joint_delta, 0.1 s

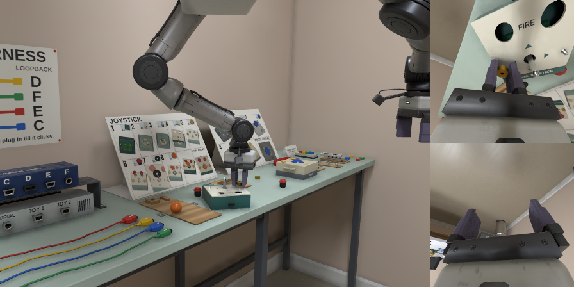R joints 59 -6 -88 50 62 -74 60, 537 87 247, 0 0 -100, 0 100 0, 94. L joints -41 -2 10 105 2 -62 62, 91 289 66, 2 6 -100, -95 32 0, 20. Torso joints 735. Base. Camera -45 -825 362, 5 99 -15, 100 -5 1

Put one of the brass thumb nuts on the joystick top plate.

L502500500496500502500494 B500500500
